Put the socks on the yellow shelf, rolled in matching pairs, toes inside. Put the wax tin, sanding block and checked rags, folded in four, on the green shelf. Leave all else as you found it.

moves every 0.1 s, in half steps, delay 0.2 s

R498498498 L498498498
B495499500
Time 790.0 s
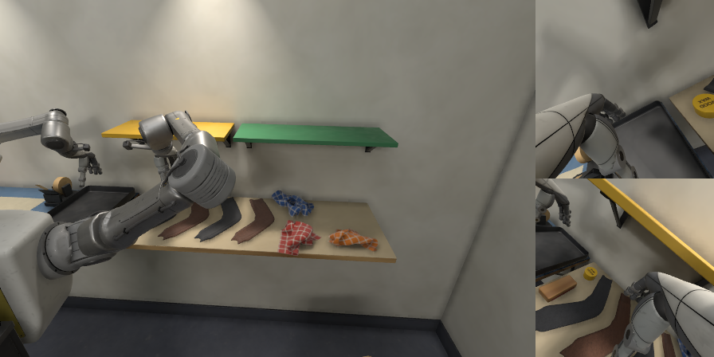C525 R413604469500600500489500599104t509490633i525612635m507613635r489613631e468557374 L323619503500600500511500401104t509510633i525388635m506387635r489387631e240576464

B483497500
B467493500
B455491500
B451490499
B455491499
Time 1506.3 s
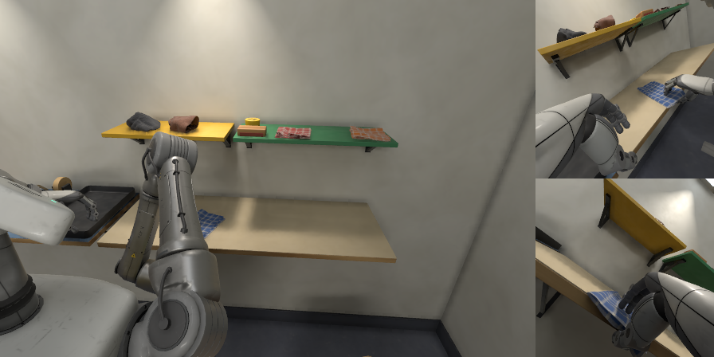C525 R429656445507571570507429570038t514521635i525575636m507575636r489574632e443558406 L357625431527596505452518414041t514478634i525420635m507420635r489420631e267567351

R501494494t504537489i498482494m499490496
R500492492t504540487i498481494m499490497
R500492492t504539487
R501494496t503532489m500495499r500498500
R504496503t501520493i499493498m500498500r500496500
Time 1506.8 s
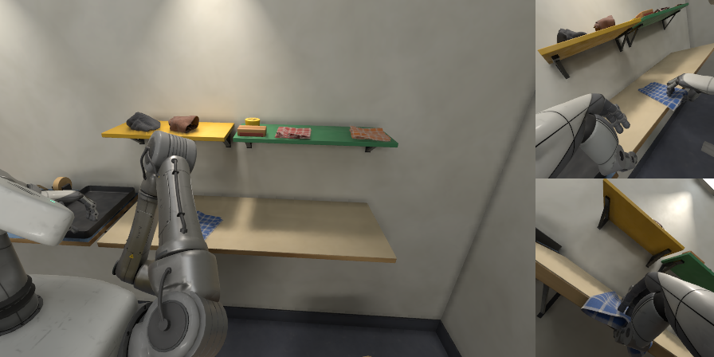C525 R428654442507571570507429570010t516535632i524560632m506563632r489568632e443557405 L357624431527596505452518414041t514478634i525420635m507420635r489420631e267567351

R504496503t500512497i500497500m500499501r500495500
R502494500t500506500i500501502m500501502r500496500
R502494498t499501501i501503502r500496500
R503492496t499501501r500496500
R503490496t499496501i501509502m501505501r500506499
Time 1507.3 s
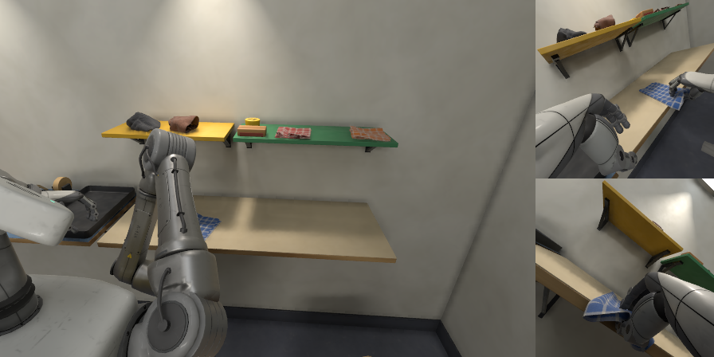C525 R428653441507571570507430571006t517538632i524558633m506562633r489562632e443556405 L357625431527596505452518414041t514478634i525420635m507420635r489420631e267567352

R500490498t499493502i501511502m501508502r500508499
R500492498t499492501r500509499
Rt499495501r500506500
R502498498t500499500m500501500
hold
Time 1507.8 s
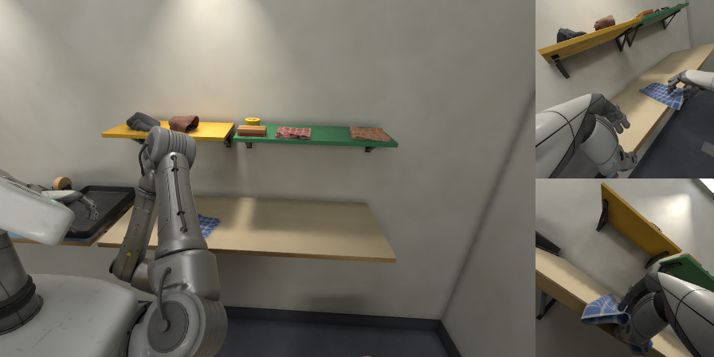C525 R428652441507571570507429570025t515529635i525571636m507570636r489569631e443554404 L357625431527596505452518414041t514478634i525420635m507420635r489420631e267567351

Rt501504500i499499500m500498500
R501498496t501507500i499495500m500495500r500496500
R501498496496500501500i500494500m500494500
R500496498t501506500i500494500m500494500r500496500
R500496498496500501500t501505500i500494500m500494500r500496500
R500498498494500501500t500501500i500494500m500494500r500496500
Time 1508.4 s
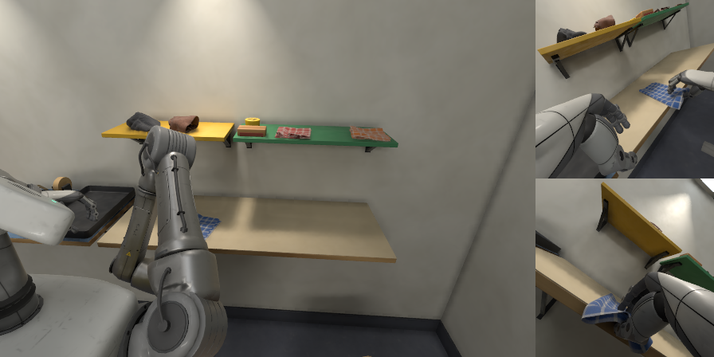C525 R428651441507572569508430571014t516535635i525566636m507565636r489568631e444553403 L357625431527596505452518414041t514478634i525420635m507420635r489420631e267567351

R500498498i500494499m500494499r500496500
R503496496496500501500i500494499m500494499r500496500
R503496496494500501500i500494500m500494500r500496500
R501496496494500501500m500495500r500496500
R500496498494500501500i500495500m500495500r500496500
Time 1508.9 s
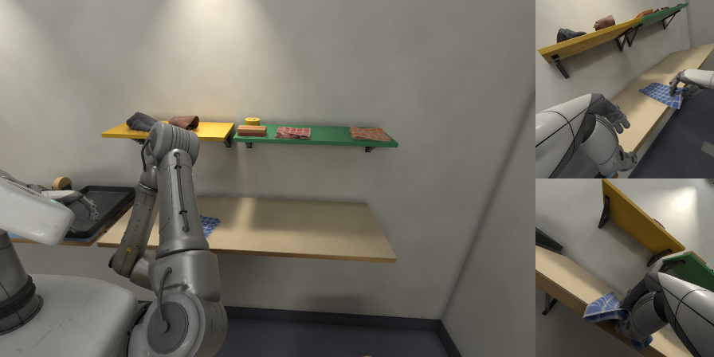C525 R428651440507575566508434575004t516537635i525557635m507556635r489562631e446551403 L357625431527596505452518414041t514478634i525420635m507420635r489420631e267567351

R500496498494500501500t501511497i499495498m499497499r500494500
R501498496494500501500t503526491i497488495m499494497r500492500
Rt505538483i495482491m499490494
Rt505540481i495482491m499489494
R502498498t505540481
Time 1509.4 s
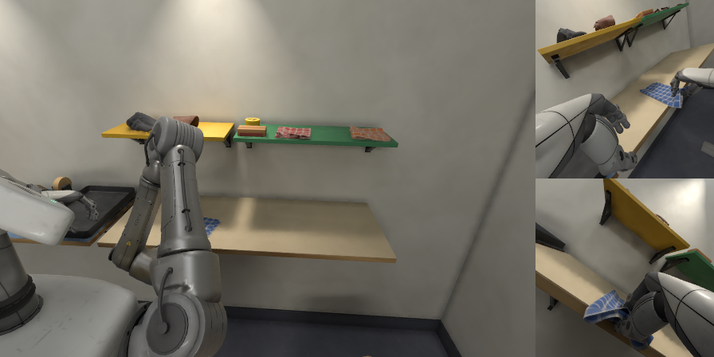C525 R428651440506579562508438578000t516537635i524551635m506553636r489553631e448548402 L357625431527596505452518414041t514478634i525420635m507420635r489420631e267567351

Rt505539481m498488493
Rt505536482i494479490
Rt505536482
Rt505536482
Rt505536482i494478489
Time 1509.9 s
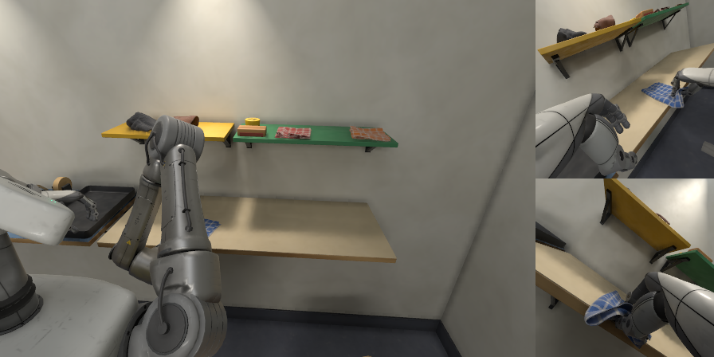C525 R428651440507579561508438578000t517542634i525554636m505550635r489551631e449548402 L357625431527596505452518414041t514478634i525420635m507420635r489420631e267567351

Rt505536482m501490495
Rt505536482
Rt504535482
Rt504535482m502492495
Rt504535482
R502494500498500500500t504535482 L502496498
R503484505494500501500t504535482 L503492496500498498500
R506470509491502502500t504535482 L505486497498496498500
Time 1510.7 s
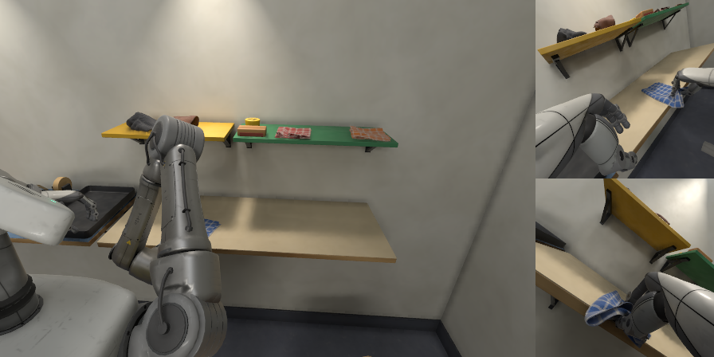C525 R428651440507579561508438578000t517543634i526555636m503549634r489549630e449547401 L357625431527596505452518414041t514478634i525420635m507420635r489420631e267567351

R509460514487502501500t504535482 L507482495498496498500
R510452519485502503500t504535482 L507480495499496496500
R510446519483500503500t504535482 L507478497499494496500
R509444516483500503500t504535482 L509478498499494496500
R510446512485502501500t504535482 L511478496499494494500
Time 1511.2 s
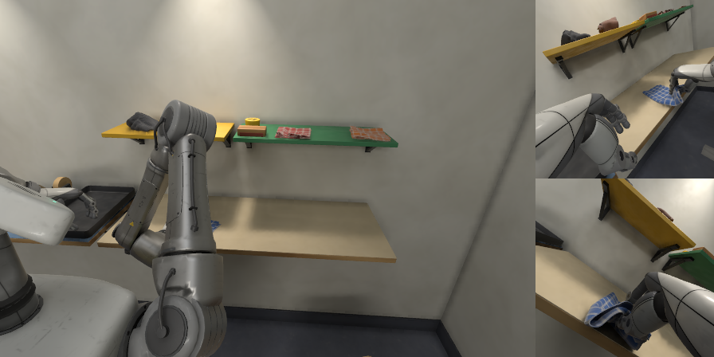C525 R430642444506585552510447584000t517543634i526555636m503549634r489549630e462534394 L358621431529595505455518412041t514478634i525420635m507420635r489420631e267567350

R512448509487502501500t504535482 L511478494499494494500
R516450503491500502500t504535482e541464460 L513478495499494494500
R520452500493500503500t504535482 L520480494499494494500
R525452499494502501500t504535482 L526480495499494494500
R531452498496502501500t504535482 L530480494499494494500
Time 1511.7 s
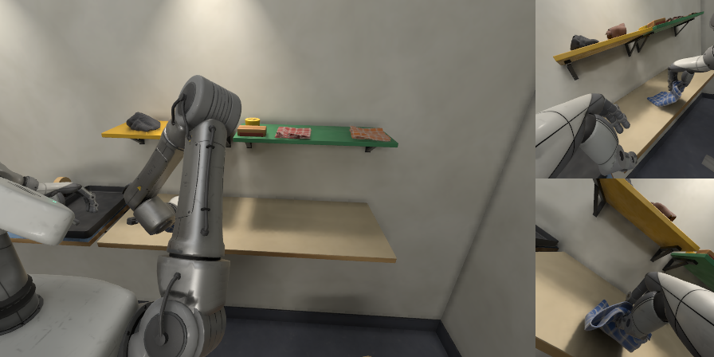C525 R432629446505590542511457590000t517543634i526555636m503549634r489549630e475523382 L361616431534594506462519410041t514478634i525420635m507420635r489420631e268566350

R535452499496502501500t504535482 L534480493500494492500
R537454498496502501500t504535482e566492469 L537480491500494492500
R539454498496502501500t504535482e581504476 L539480492500494492500
R542460497496502501500t504535482e584512481 L540480492499494494500
R542464497t504535482e576512481 L540480492499494494500
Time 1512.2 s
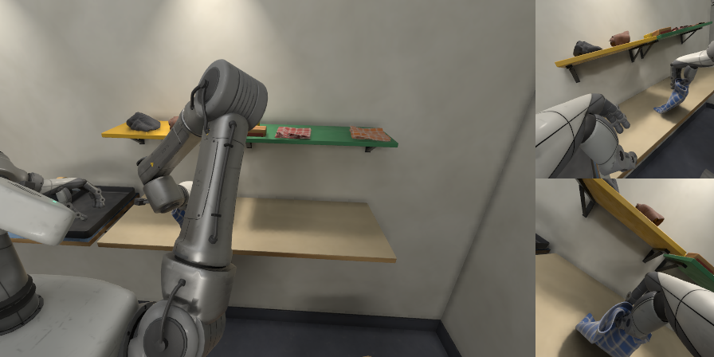C525 R441617446505592538513462591000t517543634i526555636m503549634r489549630e491519373 L369611429540591507468521408041t514478634i525420635m507420635r489420631e270563354

R542466495498502500500t504535482e560508476 L539480492500494492500
R542468495496504499500t504535482e553508472 L537480491500496492500
R544470493496504501500t504535482e563516474 L537480491500496492500
R549472490t504535482e569522476 L540480492500496492500
R553474489498502502500t504535482e563520470 L544480493500496492500
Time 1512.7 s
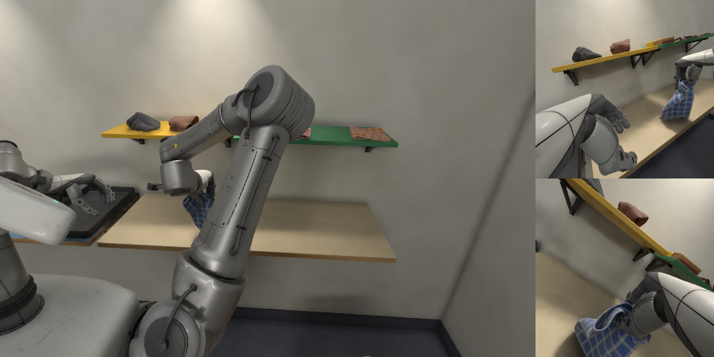C525 R451608445506594535515465592000t517543634i526555636m503549634r489549630e509522366 L379606428546588508474522406041t514478634i525420635m507420635r489420631e274557359

R556476487496504499500t504535482e563526470 L545480491498496489500
R554476487498504500500t504535482e567534473 L543480491498496489500e528470522
R552476486498504502500t504535482 L540480492500496492500
R550478486t504535482 L539484492500496492500
R544480487498502500500t504535482 L534486493500496492500
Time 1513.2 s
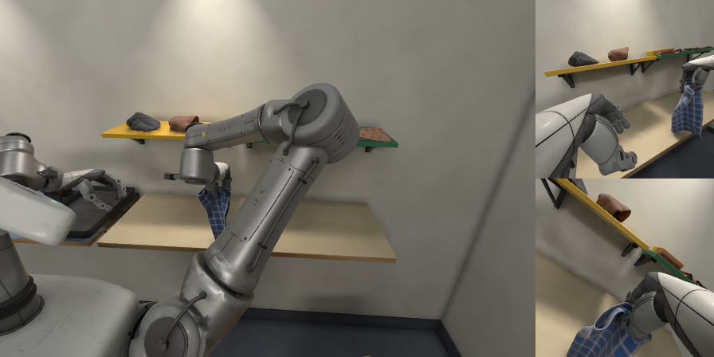C525 R464602443506594532518467593000t517543634i526555636m503549634r489549630e524528359 L390601427553584509480523405041t514478634i525420635m507420635r489420631e279552364

R537484489498502500500t504535482 L530486494499496494500
R528488492498502500500t504535482 L521488496501498496500
R520492494t504535482 L515492497501498496500
R509494496t504535482e511510498
Rt504535482e504506503 L501498496
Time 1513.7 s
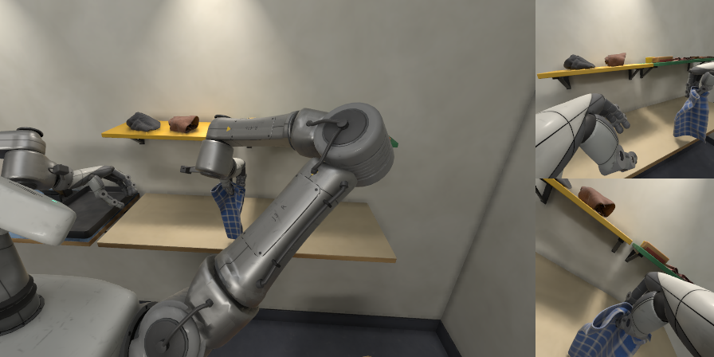C525 R475598440506595530520469593000t517543634i526555636m503549634r489549630e534533351 L399598426558581511484524404041t514478634i525420635m507420635r489420631e285546369

Rt504534482
Rt504534482
Rt504535482
Rt504535482
R498498498t504534482 L500498500
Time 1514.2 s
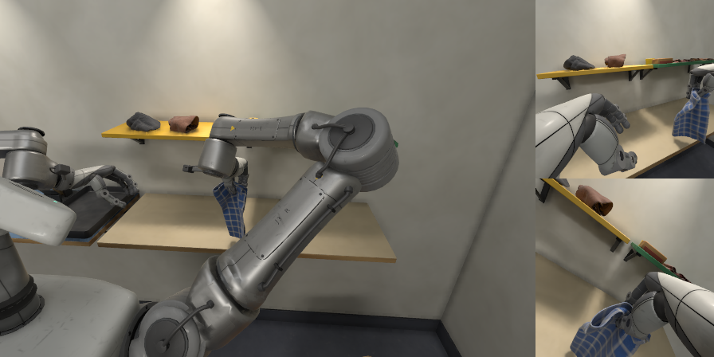C525 R476597440506595530520469593000t517543634i526555636m503549634r489549630e536534350 L400597425558580511485524404041t514478634i525420635m507420635r489420631e285546369

Rt504534482 L498498500
Rt504534482
Rt504534482
Rt504534482
Rt504534482
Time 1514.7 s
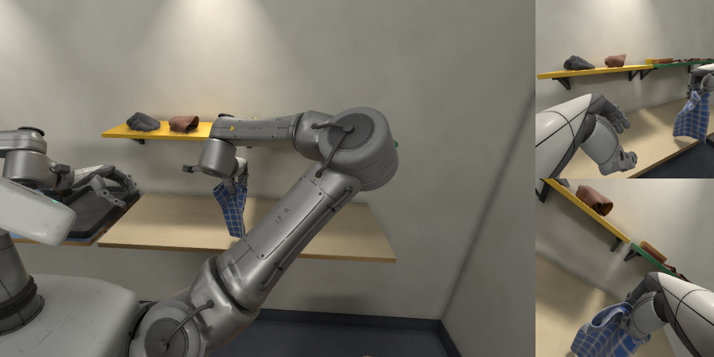C525 R476597440506595530520469593000t517543634i526555636m503549634r489549630e536534350 L399597426558580511485524404041t514478634i525420635m507420635r489420631e285546369

Rt504534482e503506507
R498498498t504534482e517524518
Rt504534482e525542526
Rt504534482e529548529
Rt504534482e527548528
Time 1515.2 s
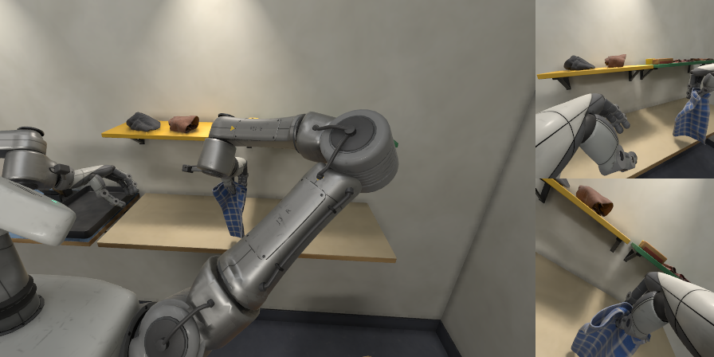C525 R476597440507595530520469593000t517543634i526555636m503549634r489549630e539538353 L399597426559580511485524404041t514478634i525420635m507420635r489420631e285546369

Rt504534482e523546527
Rt504534482e519546526
Rt504534482e519546526
R500498498t504534482e517546528
Rt504534482e514548530
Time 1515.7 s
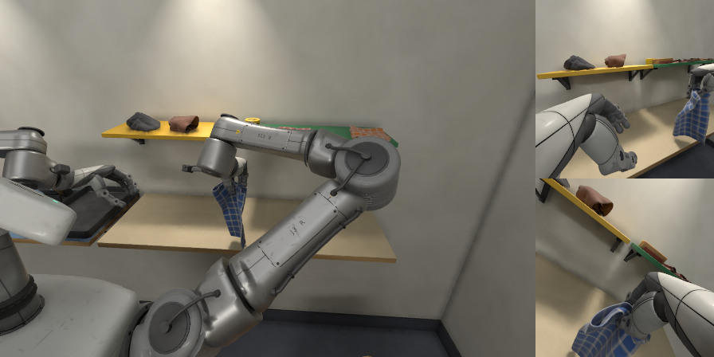C525 R476597440506595530520469593000t517543634i526555636m503549634r489549630e545551359 L399597426558580511485524404041t514478634i525420635m507420635r489420631e285546369

Rt504534482e512548529
Rt504534482e508548530
Rt504534482e507542526
Rt504534482
Rt504534482
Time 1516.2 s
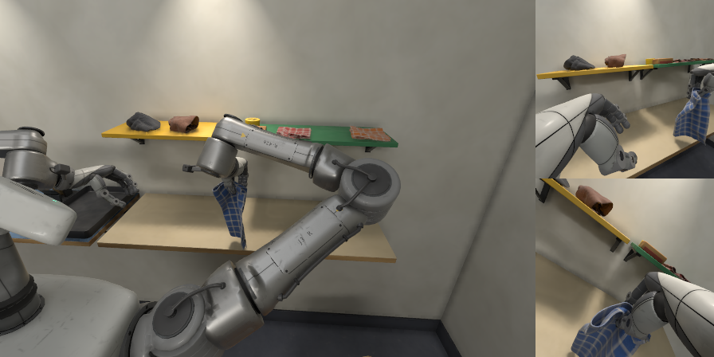C525 R476597440506595530520469593000t517543634i526555636m503549634r489549630e548563366 L399597426558580511485524404041t514478634i525420635m507420635r489420631e285546369

Rt504534482
Rt504534482
Rt504534482
R500498498t504534482
R509498494t504534482 L507498497
R521496490500502500500t504534482 L513498497
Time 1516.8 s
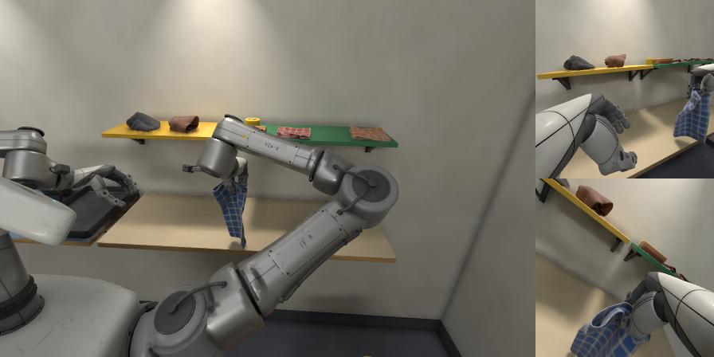C525 R476597440506595530520469593000t517543634i526555636m503549634r489549630e548563366 L399597426558580511485524404041t514478634i525420635m507420635r489420631e285546369

R533494487t504534482 L519498496
R540492484500502500500t504534482 L522498494500498498500
R546492483500504498500t504534482 L524496495
R551492482t504534482 L528496494
R553492481500504500500t504534482 L530498494500498498500e532480521
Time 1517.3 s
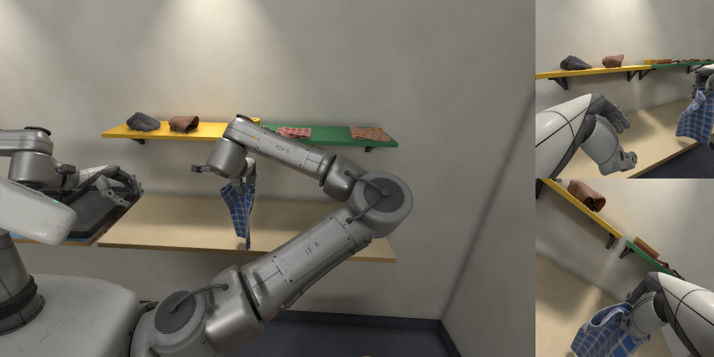C525 R485596437507595530521469593000t517543634i526555636m503549634r489549630e553564358 L404597425559580512486524404041t514478634i525420635m507420635r489420631e289544372

R556490479502504500500t504534482 L532498494e534480522
R560488478502504498500t504534482 L532496493498498498500e534482522
R560490476t504534482 L534496493498498498500
R560490476500504498500t504534482 L534498495501498496500
R560490478t504534482 L534498495
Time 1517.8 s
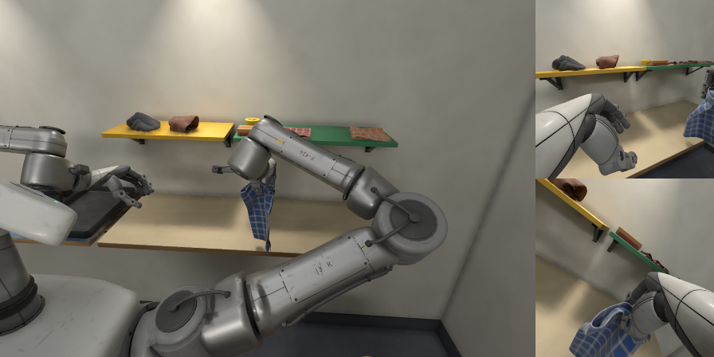C525 R500594432509595531524468592000t517543634i526555636m503549634r489549630e559567340 L413596424560579512488524404041t514478634i525420635m507420635r489420631e298539378

R557492479500504500500t504534482 L532496494500498498500
R556492479t504534482 L532496494500498498500
R554492479500502498500t504534482 L532496493
R552492478500502498500t504534482 L534498493499498496500e539486518
R554492479500504498500t504534482 L537498491
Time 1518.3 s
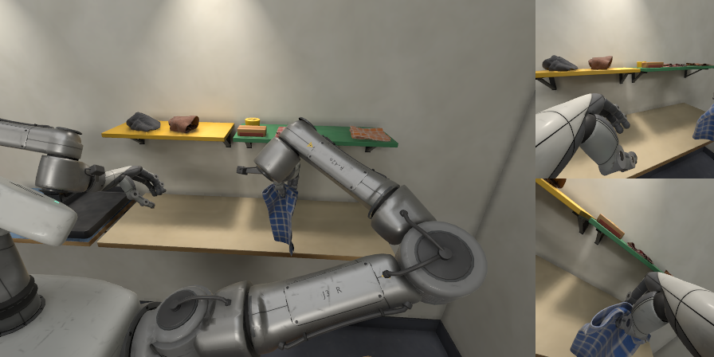C525 R516592427510595531526468591000t517543634i526556636m503549634r489549630e561569323 L423596423561578513490524404041t514478634i525420635m507420635r489420631e307536384

R558492477500504498500t504534482 L539496492
R558492476501502496500t504534482 L539496492501498496500
R558492476501502496500t504534482 L540496492
R556494477t504534482 L539496492
R554494479500502498500t504534482 L539496492500500498500
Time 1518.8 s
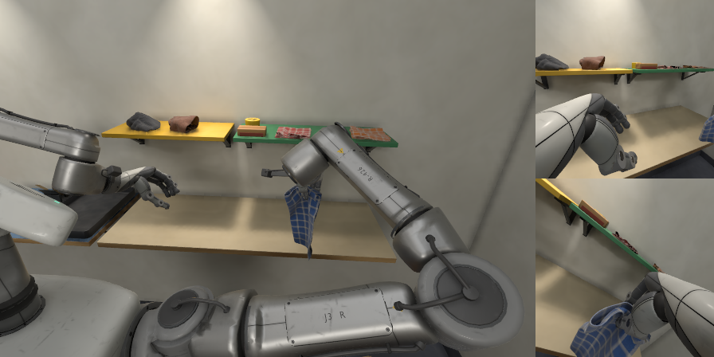C525 R532591421513594531528466590000t517543634i526556636m503549634r489549630e560570308 L434595422564576513492524403041t514478634i525420635m507420635r489420631e319532389

R549494480500504498500t504534482e495510466 L535498491501500496500e542492513
R543494480t504534482 L530498492
R534494485500502498500t504534482 L524496493500498498500
R525496489t504534482 L518496494500498498500
R512496492t504534482
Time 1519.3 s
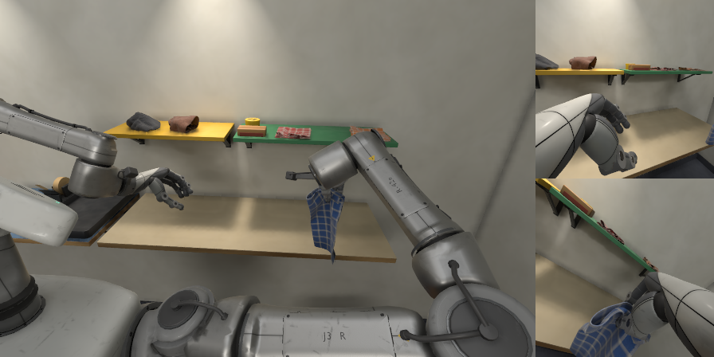C525 R544590417515594531529466589000t517543634i526556636m503549634r489549630e559572300 L442595420565575514492524403041t514478634i525420635m507420635r489420631e327531391

Rt504534482
Rt504534482
Rt504534482
R498498498t504534482
Rt504534482
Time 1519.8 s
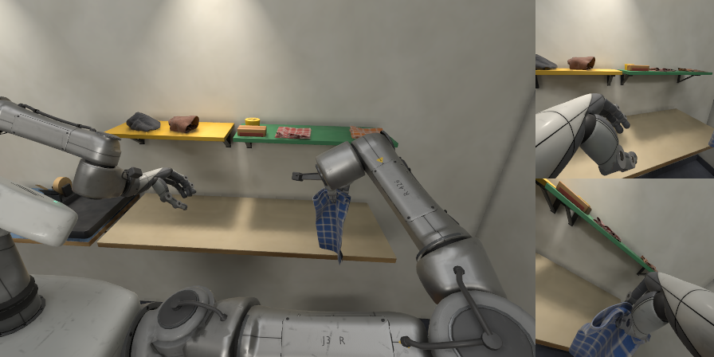C525 R547590416515594531529466589000t517543634i526556636m503549634r489549630e558572297 L444595420565575514493524403041t514478634i525420635m507420635r489420631e330530392

Rt504534482
Rt504534482
Rt504534482
Rt504534482
Rt504534482
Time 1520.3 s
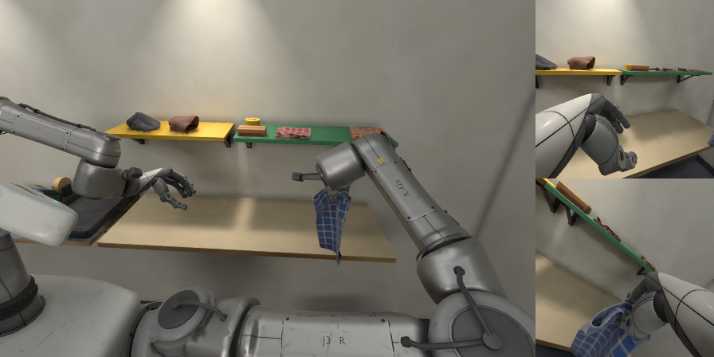C525 R547590416515594531529466589000t517543634i526556636m503549634r489549630e558572297 L444595420565575514493524403041t514478634i525420635m507420635r489420631e330530392

Rt504534482
Rt504534482
R498494498t504534482 L496496499
R498488498t504534482e502492502 L496488499e500490500
R496478499t504534482e502482502 L498480498e502480500
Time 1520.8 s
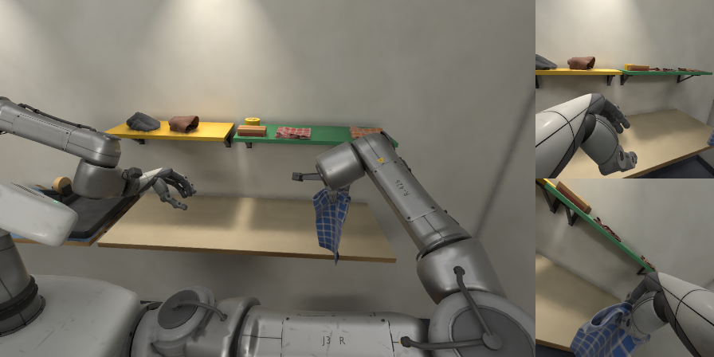C525 R547589416515594531529466589000t517543634i526556636m503549634r489549630e558572297 L444594420565575514493524403041t514478634i525420635m507420635r489420631e330530392

R496470497t504534482e502470502 L499470496e504472503
R498462498t504534482e502464502 L498462498e502466502
R498454498t504534482e502460502 L496454499e500460500
R498448498t504534482e501458506 L496448497e498456498
R496448497t504534482e501456504 L498448498e498456500
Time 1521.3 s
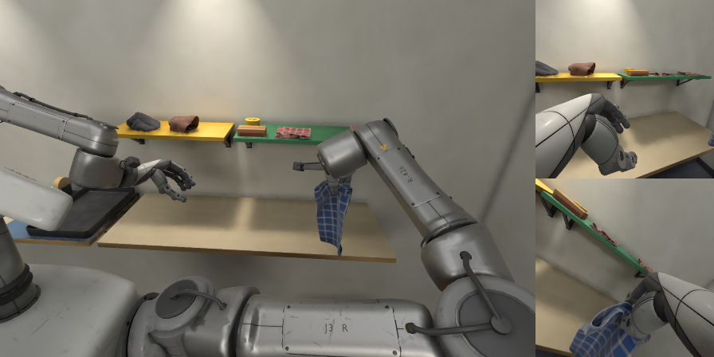C525 R547581416515594531529466589000t517543634i526556636m503549634r489549630e558564297 L444586420565575514493524403041t514478634i525420635m507420635r489420631e330522392

R496454497t504534482e502456502 L498454498e502458502
R496454499t504534482e502456502 L498456498e502458502
R498454500t504534482e502456502 L498456498e502458502
R498454498t504534482e502458502 L496456497e502458502
R496452497t504534482e500456502 L496456497e502458502
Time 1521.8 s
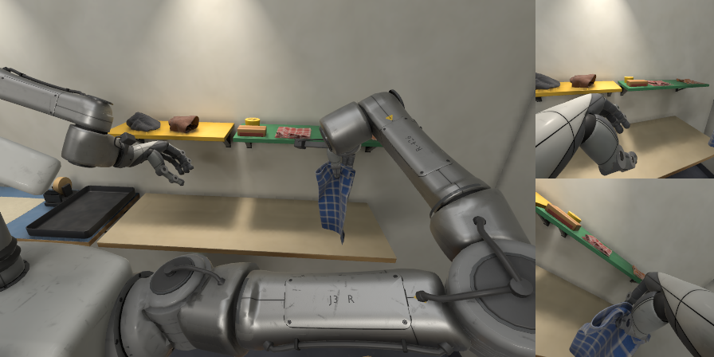C525 R547569416515594531529466589000t517543634i526556636m503549634r489549630e559553298 L444573420565575514493524403041t514478634i525420635m507420635r489420631e330510391

R496456497t504534482e500456502 L496458497e502460502
R496460497t504534482e500458502 L498460498e502460502
R498460498t504534482e500460502 L498460498e504462503
R498458498t504534482e502460502 L498460498e502462502
R496456497t504534482e502460502 L496456497e500460502
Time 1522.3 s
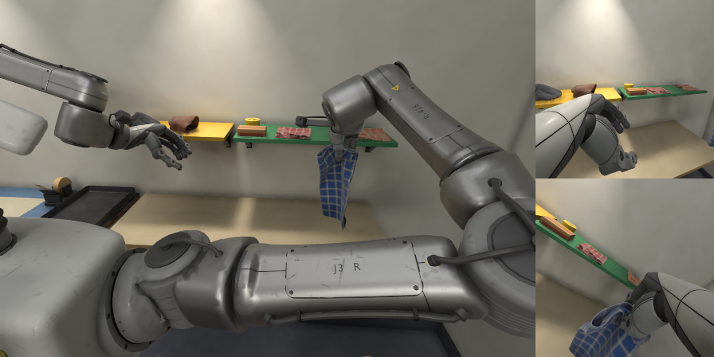C525 R547558416515594531529466589000t517543634i526556636m503549634r489549630e558542298 L444563420565575514493524403041t514478634i525420635m507420635r489420631e330499391

R496456497t504534482e502458502 L496458497e502460502
R496456497t504534482e502458502 L496456499e502458502
R498454498t504534482e502456502 L498456500e502458502
R498454500t504534482e502456502 L498454498e502458502
R496456497t504534482e502458502 L499458496e502458502
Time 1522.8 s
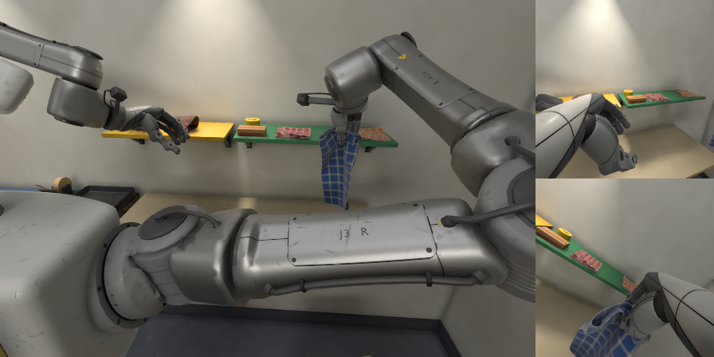C525 R547546416515594531529466589000t517543634i526556636m503549634r489549630e559531298 L444551420565575514493524403041t514478634i525420635m507420635r489420631e330488391

R496458497t504534482e500458502 L496460497e502460502
R496456497t504534482e500458502 L496458497e502460502
R496456497t504534482e502458502 L496456497e502460502
R496456497t504534482e502458502 L498456498e502458502
R498456498t504534482e502458502 L498456498e502458502
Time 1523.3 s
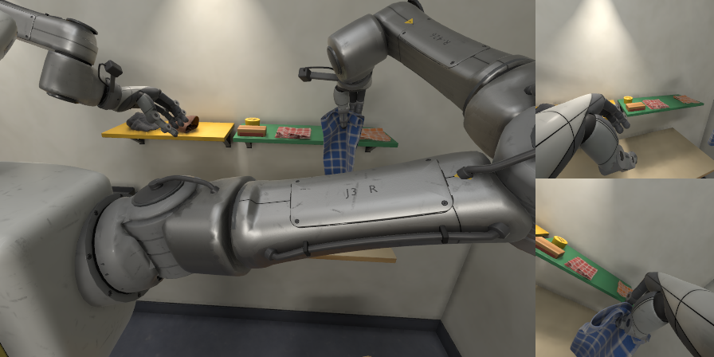C525 R547535416515594531529466589000t517543634i526556636m503549634r489549630e558519298 L444540420565575514493524403041t514478634i525420635m507420635r489420631e330477391

R498458498t504534482e502458502 L498458498e502460502
R498462498t504534482e500458500 L496464497e503462505
R496470497t504534482e500462500 L496472497e505466507
R496480497t504534482e500474500 L496482497e505478507
Rt504534482 Le504492503
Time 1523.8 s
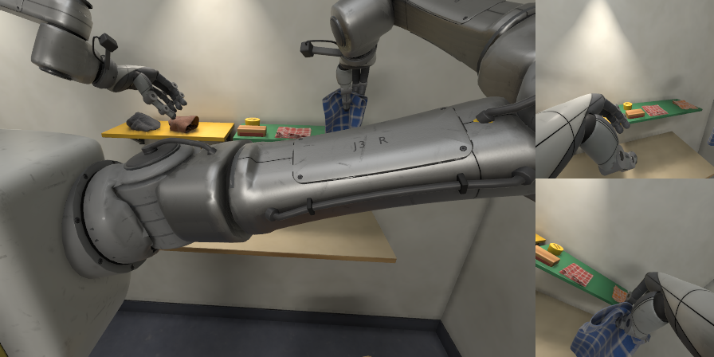C525 R547526416515594531529466589000t517543634i526556636m503549634r489549630e558511298 L444531420565575514493524403041t514478634i525420635m507420635r489420631e330468391

Rt504534482 L498496500
Rt504534482
Rt504534482
Rt504534482
Rt504534482
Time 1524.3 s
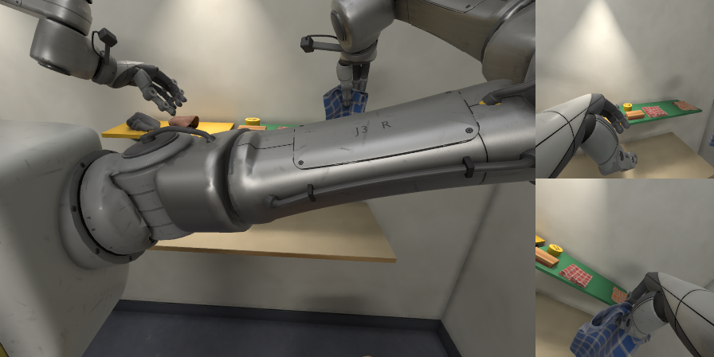C525 R547525416515594531529466589000t517543634i526556636m503549634r489549630e558507297 L444530420565575514493524403041t514478634i525420635m507420635r489420631e330465392

Rt504534482 B502500500
Rt504534482 B511500500
Rt504534482 B523500500
Rt504534482 B536499500
Rt504534482 L498504512 B544499500
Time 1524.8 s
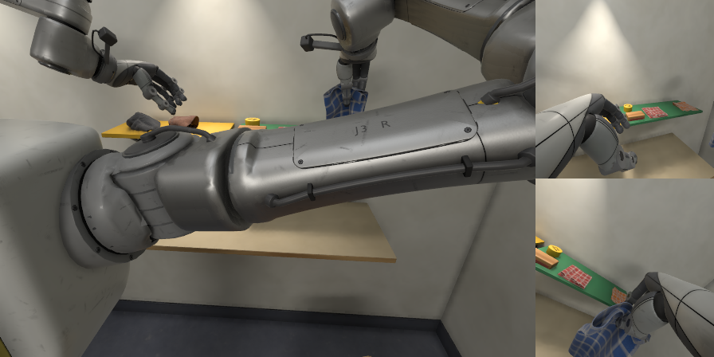C525 R547524418515594531529465589000t517543634i526556636m503549634r489549630e559507302 L444529423565574515493525403041t514478634i525420635m507420635r489420631e331465397

Rt504534482 B548499499
Rt504534482 B547500499
Rt504534482 B541500500
Rt504534482 B531500500
Rt504534482 B518499500
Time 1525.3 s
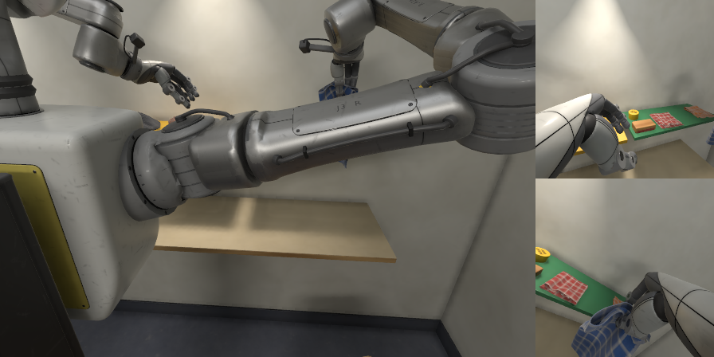C525 R550525445515594530529466589000t517543634i526556636m503549634r489549630e560507325 L447530450565575514493524403041t514478634i525420635m507420635r489420631e332465420

Rt504534482
Rt504534482
Rt504534482
Rt504534482
R496500509t504534482
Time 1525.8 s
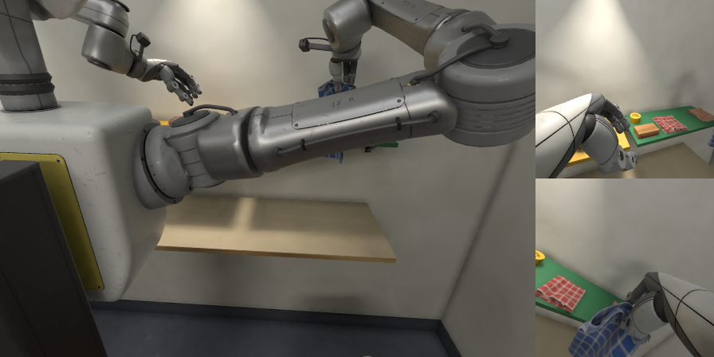C525 R550524447515594531529466589000t517543634i526556636m503549634r489549630e561508329 L447529451565575514493525403041t514478634i525420635m507420635r489420631e333465424

Rt504534482
Rt504534482
Rt504534482
Rt504534482
Rt504534482
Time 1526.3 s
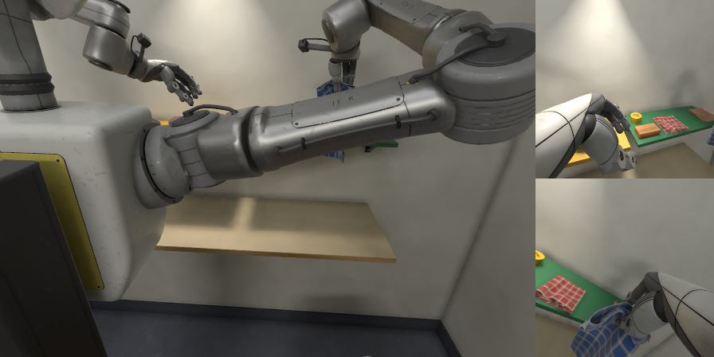C525 R550525449515594531529466589000t517543634i526556636m503549634r489549630e561507330 L447530453565575514493524403041t514478634i525420635m507420635r489420631e333465425

Rt504534482
Rt504534482
Rt504534482
Rt504534482
Rt504534482
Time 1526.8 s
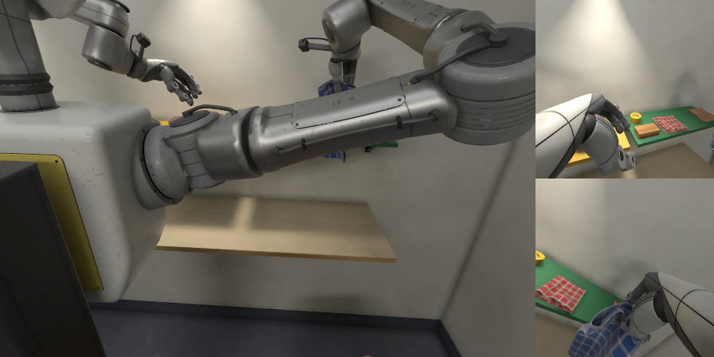C525 R550525449515594531529466589000t517543634i526556636m503549634r489549630e561507330 L447530453565575514493524403041t514478634i525420635m507420635r489420631e333465425

Rt504534482
Rt504534482
Rt504534482
Rt504534482
Rt504534482
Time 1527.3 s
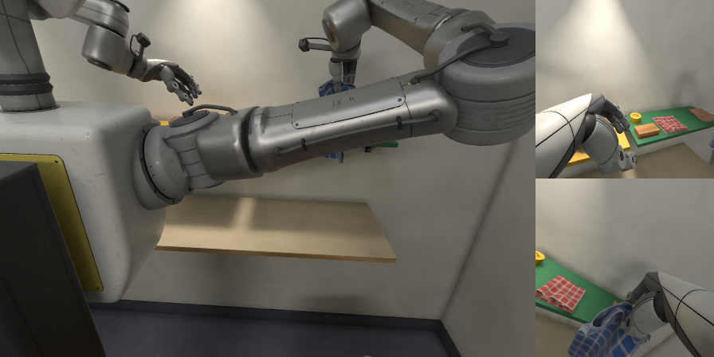C525 R550525448515594531529466589000t517543634i526556636m503549634r489549630e561507330 L447530453565575514493524403041t514478634i525420635m507420635r489420631e333465425

Rt504534482
Rt504534482
Rt504534482
Rt504534482
Rt504534482
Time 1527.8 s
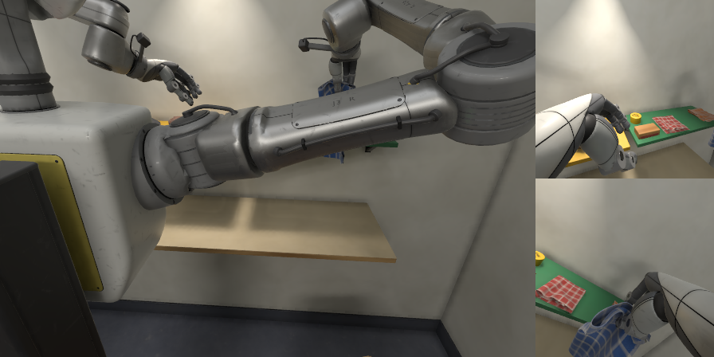C525 R550525448515594531529466589000t517543634i526556636m503549634r489549630e561507330 L447530452565575514493524403041t514478634i525420635m507420635r489420631e333465425

Rt504534482
Rt504534482
Rt504534482
Rt504534482
Rt504534482
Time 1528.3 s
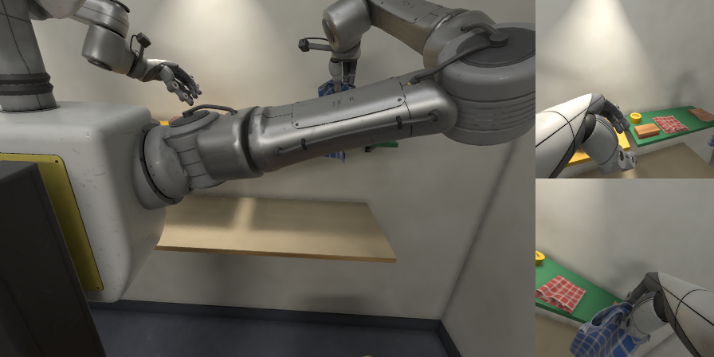C525 R550525448515594531529466589000t517543634i526556636m503549634r489549630e561507330 L447530453565575514493524403041t514478634i525420635m507420635r489420631e333465425

Rt504534482
Rt504534482
Rt504534482
Rt504534482
Rt504534482
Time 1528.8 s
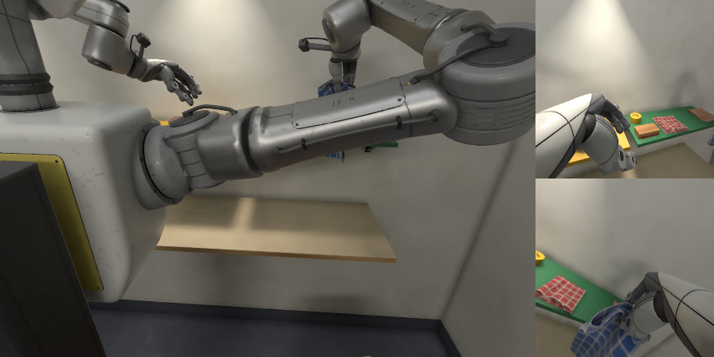C525 R550525448515594531529466589000t517543634i526556636m503549634r489549630e561507330 L447530453565575514493524403041t514478634i525420635m507420635r489420631e333465425

Rt504534482
Rt504534482
Rt504534482
Rt504534482
R496500501t504534482
R495502505t504534482
R496506511502498498500t504534482
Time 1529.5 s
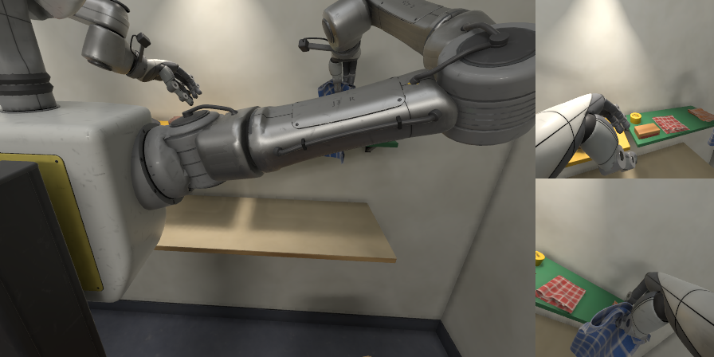C525 R550525449515594531529466589000t517543634i526556636m503549634r489549630e561507330 L447530452565575514493524403041t514478634i525420635m507420635r489420631e333465425

R494510517502496498500t504534482
R493512521503496496500t504534482
R493512523503496496500t504534482
R493512525505496497500t504534482
R492514527t504534482
